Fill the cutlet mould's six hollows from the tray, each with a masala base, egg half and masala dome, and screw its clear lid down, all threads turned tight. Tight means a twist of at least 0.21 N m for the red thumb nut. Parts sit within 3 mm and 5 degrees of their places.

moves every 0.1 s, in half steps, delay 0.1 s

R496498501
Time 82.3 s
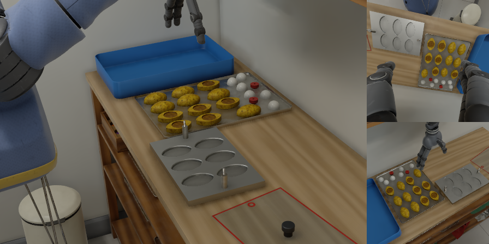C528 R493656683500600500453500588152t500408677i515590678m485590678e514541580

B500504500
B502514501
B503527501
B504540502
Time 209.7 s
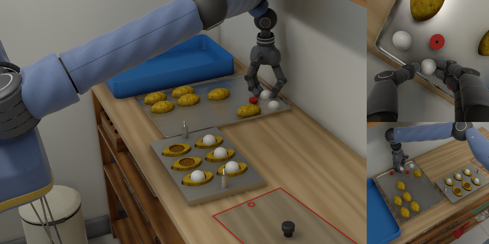C528 R558736735500600500417500556033t500471677i515527678m485527678e506625640

Rt500504500i500495500m500495500
Rt500499500m500501500
Ri500495500
Rt500503499i500499500m500497499
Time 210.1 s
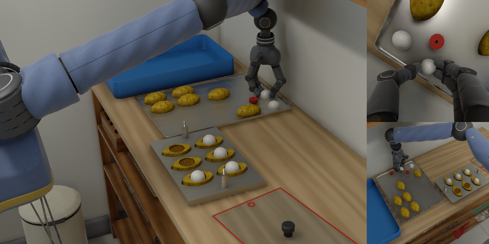C528 R558736735500600500417500556028t500473677i515523678m485525678e506625640

Rt500506498i500499499m500495499
Rt500506499i500500499m500496499
R497496499
R497492499
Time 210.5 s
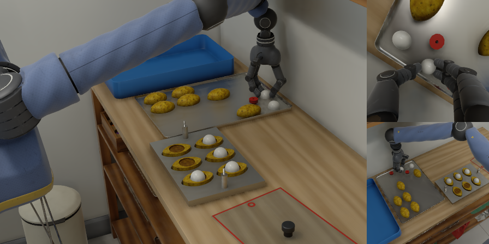C528 R558736735500600500417500556027t500475676i515523678m485524678e506625640

R496484501t500503499
R496474500i500498499
R493454494
R490440487e491466495
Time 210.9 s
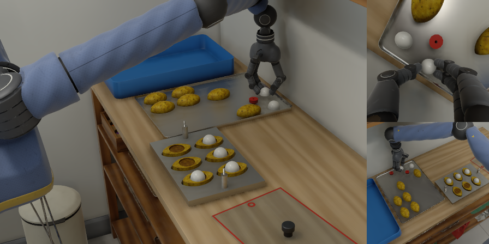C528 R558732735500600500417500556027t500475676i515523678m485524678e506624639

R477446470500502500500t500504499i500498500m500496499
R466460453
R458476431500504500500e517462422
R447490416499506503500m500495499e514458411
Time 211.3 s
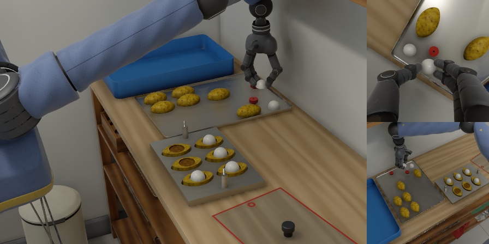C528 R552722724501600500418501558026t500475676i515523678m485524678e508612624

R440496408499506503500t500504499i500497499e517470401
R439498406e520484398
R440496408499504503500e517492401
R442496409499506503500e514498404
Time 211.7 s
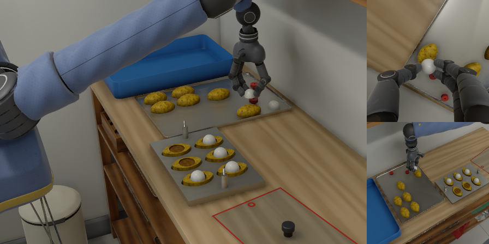C528 R539721704501600500420500561026t500475677i515523678m485524678e511606601

R442496409499506503500e509498404
R440496408499506503500e505498405
R439496406e502500407
R439498406499504503500e500504408
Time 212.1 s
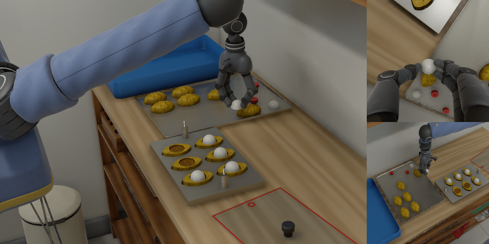C528 R528721686501600501423500563026t500475677i515523678m485524678e512604584

R442498407498506501500e496504409
R442496409498506501500e492506410
R440496410499506503500e490508409
R442496407e487510406
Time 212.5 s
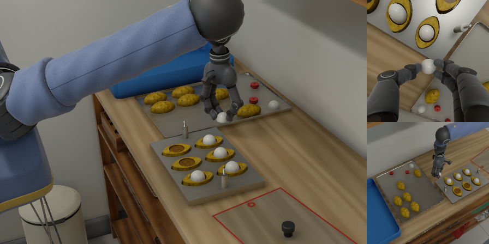C528 R516721665501600501425500566026t500475677i515523678m485524678e511604563

R442496407499504503500e484510410
R440496408497506503500
R440494408496506501500
R442496409498506501500e474518407
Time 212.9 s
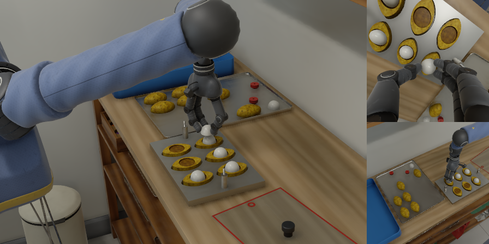C528 R502720642501600500428500570026t500475677i515523678m485524678e506606538

R446498412e470520409
R449500419499504503500e471522417
R458504437
R470508456498502501500
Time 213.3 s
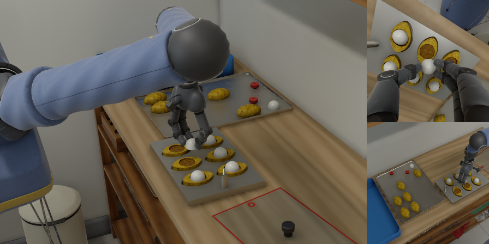C528 R491720625500600501430499572026t500475677i515523678m485524678e499610520

R484508476
R492504490
hold
R496498500498502501500
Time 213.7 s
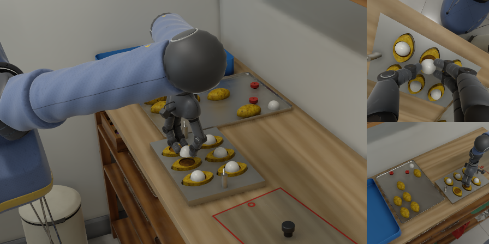C528 R489722621500600501431500572026t500475677i515523678m485524678e499612517

hold
hold
hold
R496506501
R494516502500498500500
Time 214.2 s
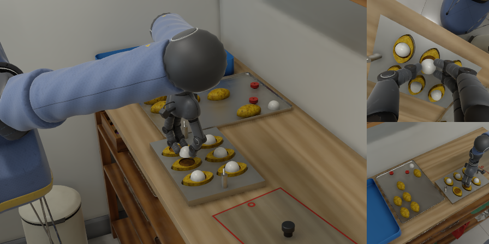C528 R489722621500600500431500573026t500475677i515523678m485524678e499612517

R494520502
R494522502
R496520501
R498514501
